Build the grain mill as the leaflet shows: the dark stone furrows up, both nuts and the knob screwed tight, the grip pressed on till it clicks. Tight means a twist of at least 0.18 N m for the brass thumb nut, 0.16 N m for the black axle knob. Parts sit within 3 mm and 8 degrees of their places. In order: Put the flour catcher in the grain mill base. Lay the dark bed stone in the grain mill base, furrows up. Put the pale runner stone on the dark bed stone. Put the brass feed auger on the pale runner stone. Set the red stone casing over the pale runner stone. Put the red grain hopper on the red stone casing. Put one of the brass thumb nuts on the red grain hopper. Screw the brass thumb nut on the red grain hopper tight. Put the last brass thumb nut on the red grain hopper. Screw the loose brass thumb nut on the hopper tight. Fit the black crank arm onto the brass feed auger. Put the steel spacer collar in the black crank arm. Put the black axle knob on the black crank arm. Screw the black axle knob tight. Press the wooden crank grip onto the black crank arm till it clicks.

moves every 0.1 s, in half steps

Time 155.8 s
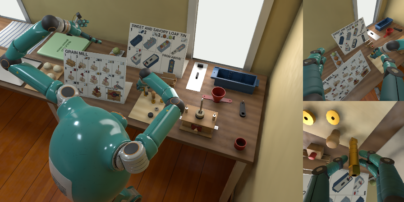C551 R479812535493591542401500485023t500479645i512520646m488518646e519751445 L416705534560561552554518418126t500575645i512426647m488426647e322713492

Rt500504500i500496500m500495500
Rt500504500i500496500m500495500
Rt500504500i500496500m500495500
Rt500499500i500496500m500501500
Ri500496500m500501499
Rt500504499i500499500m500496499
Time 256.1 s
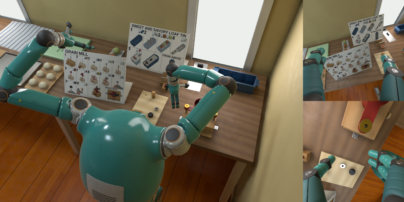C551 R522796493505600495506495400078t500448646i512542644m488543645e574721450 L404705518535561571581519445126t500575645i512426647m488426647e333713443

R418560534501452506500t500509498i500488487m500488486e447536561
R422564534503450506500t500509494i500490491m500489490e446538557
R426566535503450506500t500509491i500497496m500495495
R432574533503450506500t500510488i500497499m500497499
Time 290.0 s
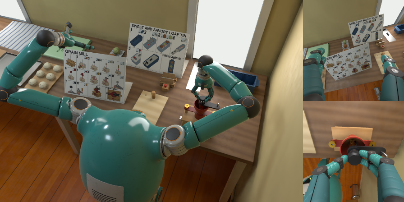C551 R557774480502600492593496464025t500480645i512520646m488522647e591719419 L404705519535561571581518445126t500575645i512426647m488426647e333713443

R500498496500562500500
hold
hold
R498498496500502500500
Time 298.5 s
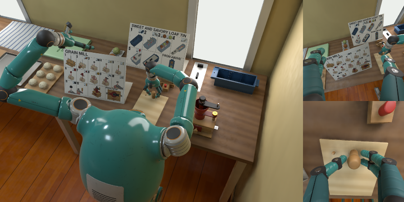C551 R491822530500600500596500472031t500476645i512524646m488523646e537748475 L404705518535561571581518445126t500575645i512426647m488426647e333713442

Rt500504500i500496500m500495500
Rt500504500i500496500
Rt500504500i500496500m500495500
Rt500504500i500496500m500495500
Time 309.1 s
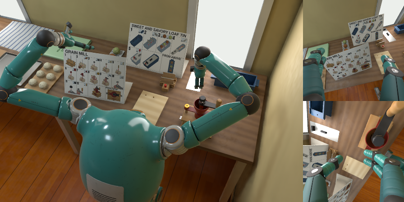C551 R549756496502596527502527404048t500467646i512532647m488532646e588710417 L404705518535561571581519445126t500575645i512426647m488426647e333713443

R426482557526500497500
R426480557526500497500
R430482553523500496500
R456490532514500497500e481486526
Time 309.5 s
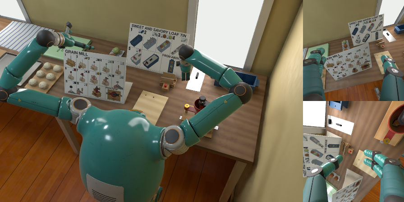C551 R535752507504591542503542409048t500467646i512532647m488532646e582708428 L404705518535561571581519445126t500575645i512426647m488426647e333713442

hold
hold
hold
hold
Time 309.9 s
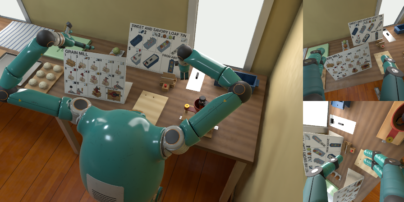C551 R533751509504590544503544410048t500467646i512532647m488532646e582706429 L404705518535561571581519445126t500575645i512426647m488426647e333713443

hold
R500502502
hold
hold
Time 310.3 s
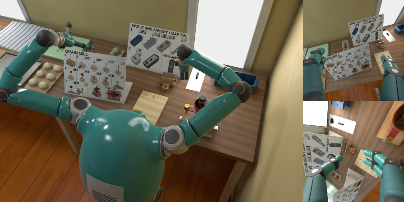C551 R533752509504590544503544410048t500467646i512532647m488532646e582707429 L404705518535561571581518445126t500575645i512426647m488426647e333713443

hold
hold
hold
hold
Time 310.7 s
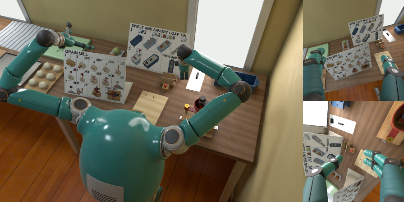C551 R533752509504590544503544410048t500467646i512532647m488532646e582707429 L404705518535561571581518445126t500575645i512426647m488426647e333713443

hold
hold
hold
hold
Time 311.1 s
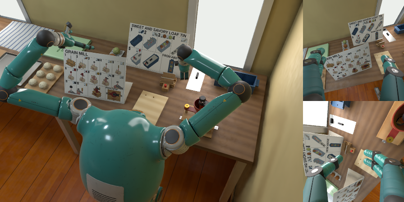C551 R533752509504590544503544410048t500467646i512532647m488532646e582707429 L404705518535561571581518445126t500575645i512426647m488426647e333713443

done
